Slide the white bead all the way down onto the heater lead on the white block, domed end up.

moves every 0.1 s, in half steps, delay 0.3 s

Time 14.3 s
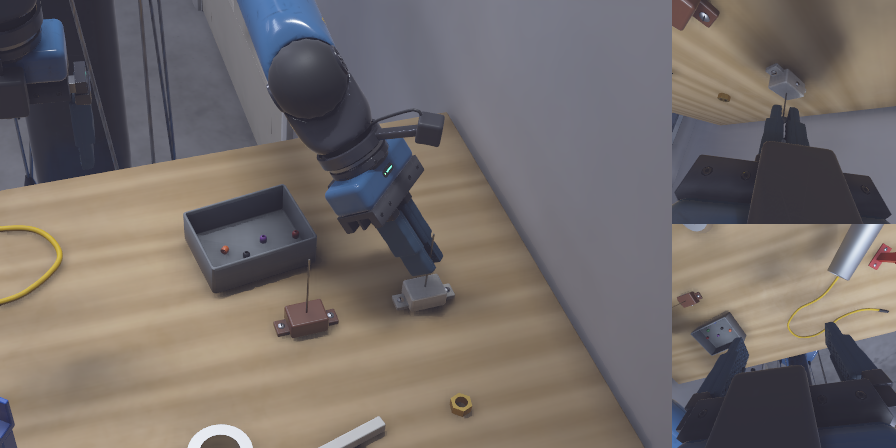C546 R445665426500600500402500481094e404631490 L538711440553579470549500587008e484653533

L499512502516500530500
L499512502516500530500
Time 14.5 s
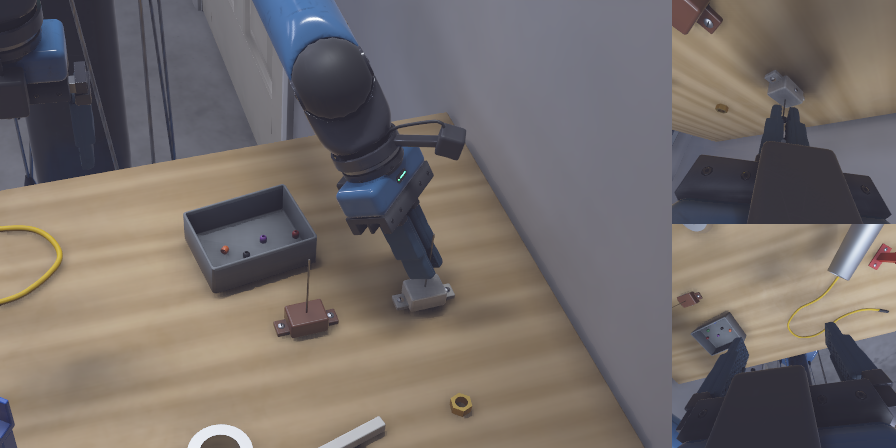C546 R445666426500600500402500481094e404631490 L538712440543587476549500587008e487651529

L499510502518500531500
L499508502516500528500
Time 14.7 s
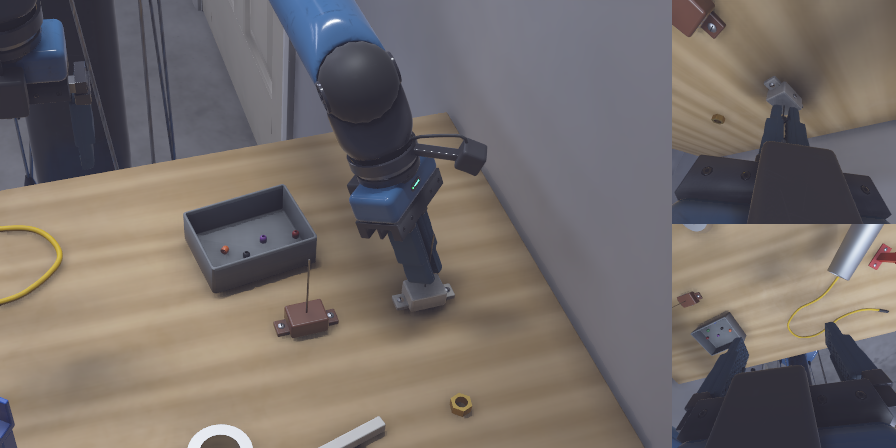C546 R445666426500600500402500481094e404631490 L538714440533593482548500588008e491648524

L499508502507500512500
L499510502499500498500
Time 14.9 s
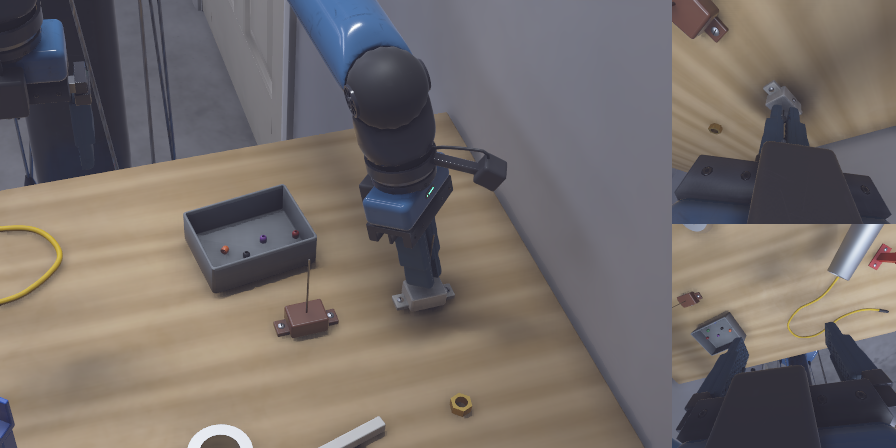C546 R445665426500600500402500481094e404631490 L538715440521597488548500587008e495644519

hold
hold
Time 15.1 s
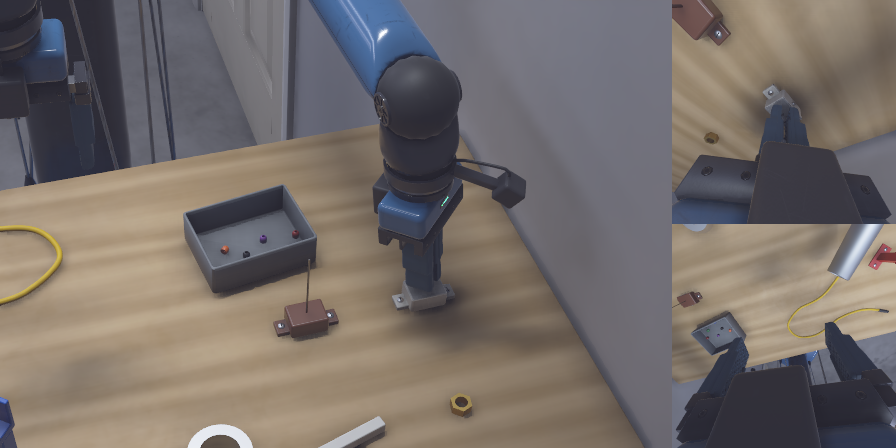C546 R445665426500600500402500481094e404631490 L538716440510599495549500587008e499639513

L500500500499500498500
hold
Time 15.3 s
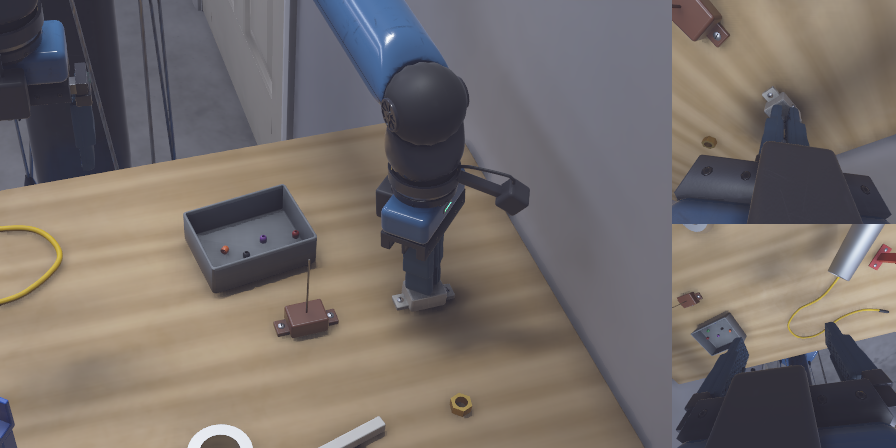C546 R445666425500600500402500481094e404631490 L538718440510599495549500587008e499639513

hold
L499500502500500500511
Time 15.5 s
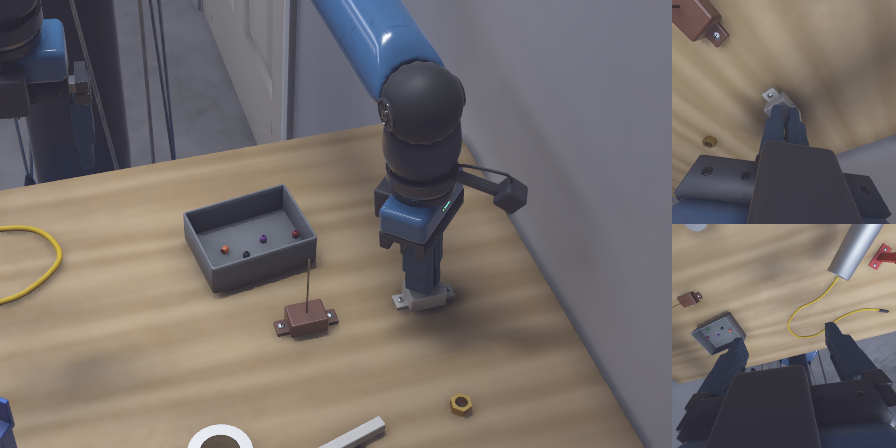C546 R445665426500600500402500481094e404631490 L538718440511599494549500587008e499639514

hold
hold
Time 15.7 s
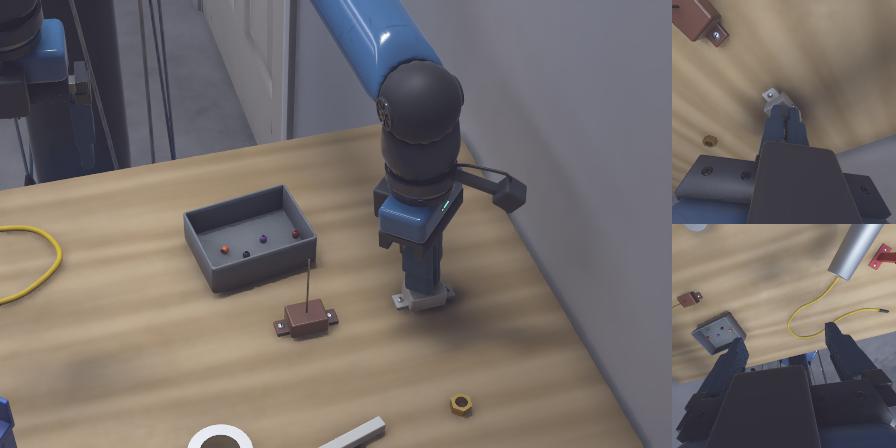C546 R445665426500600500402500481094e404631490 L538717440511599494549500587008e499639514

hold
hold
hold
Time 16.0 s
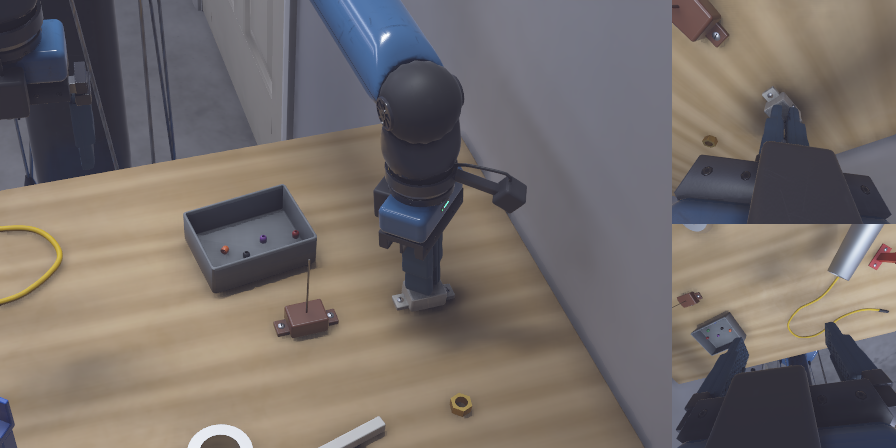C546 R445666426500600500402500481094e404631490 L538717440511599494549500587009e499639514

L499496498500500500522
L496476501
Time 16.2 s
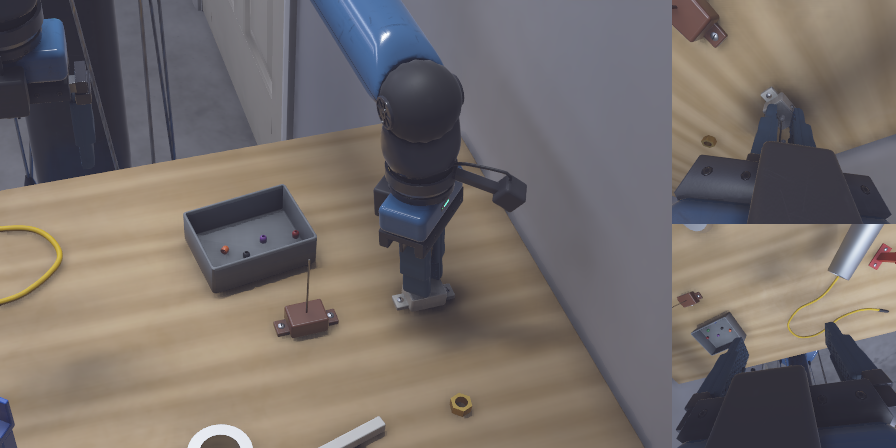C546 R445665426500600500402500481094e404631490 L538717440511599494549500587018e499639514

L490450505
L482430511
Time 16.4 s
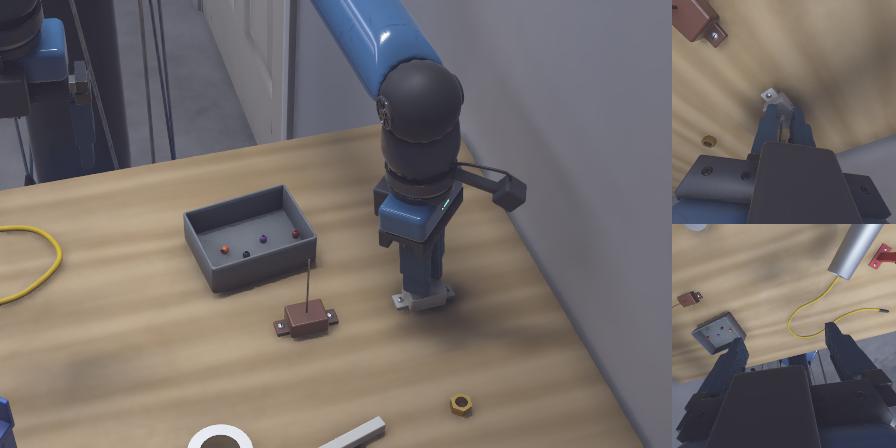C546 R445665426500600500402500481094e404631490 L538717440511599494549500587025e499639514

L477420514
L472414516
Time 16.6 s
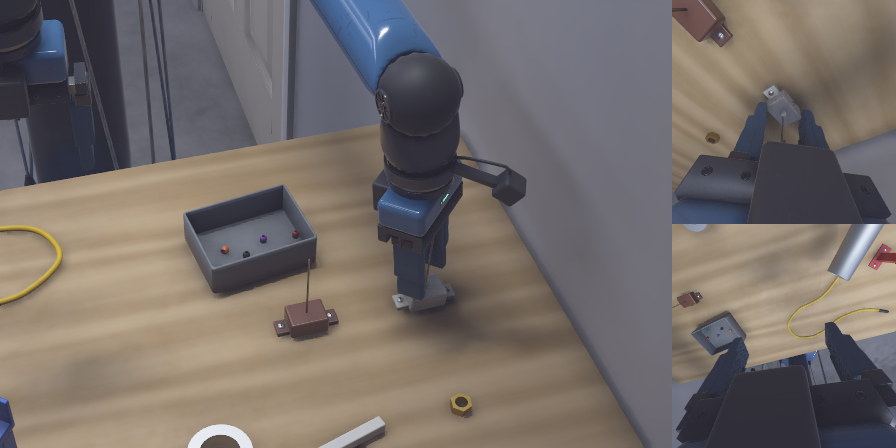C546 R445666425500600500402500481094e404631490 L537714440511599494549500587040e498640515

L472416516
L482448511
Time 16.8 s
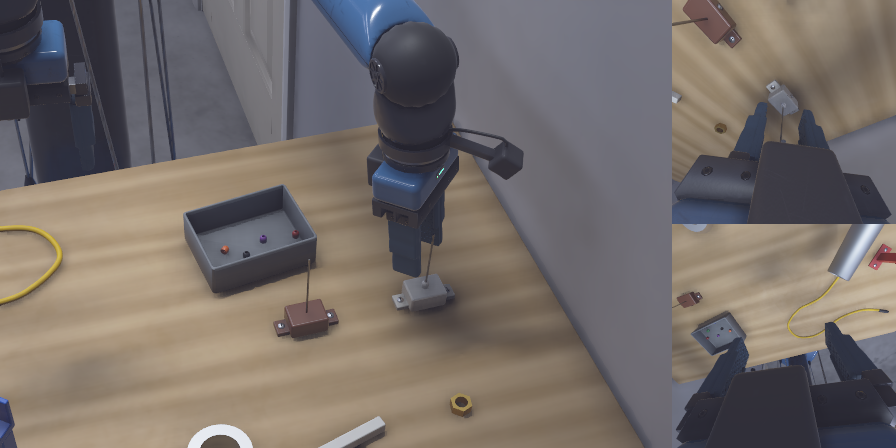C546 R445666426500600500402500481094e404631490 L535705441511599493549500587040e496643518

hold
L500500500
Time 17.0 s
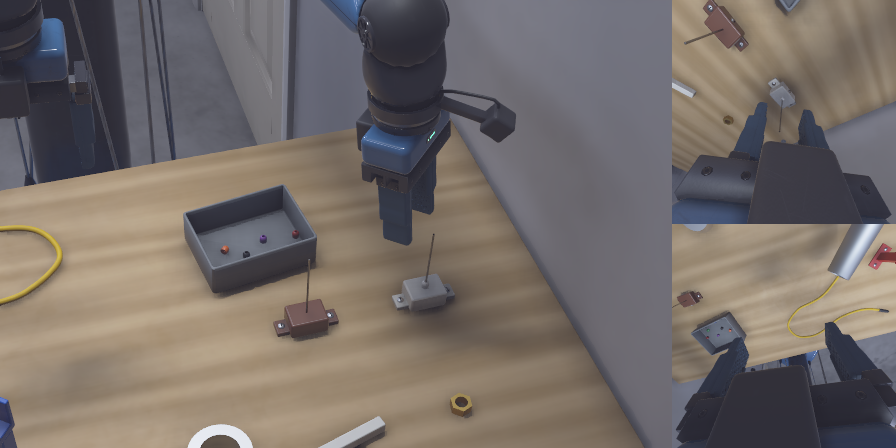C546 R445665426500600500402500481094e404631490 L531696443512599493549500587040e494645520

hold
hold
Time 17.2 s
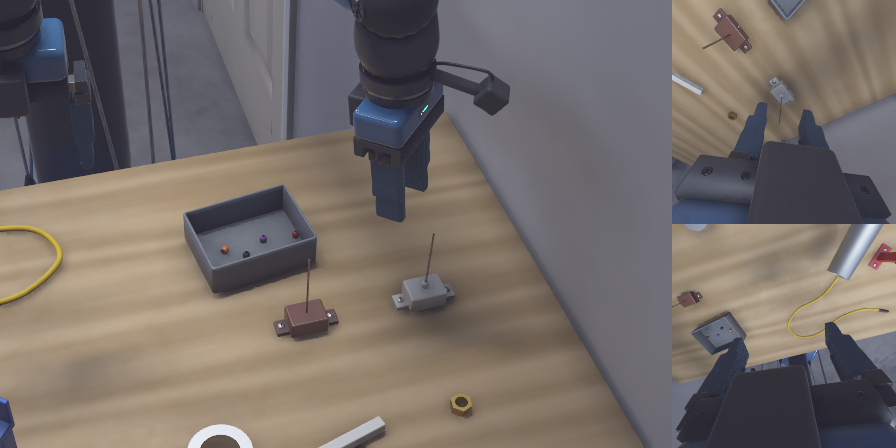C546 R445665426500600500402500481094e404631490 L530691444512599493549500587040e493646521

hold
hold
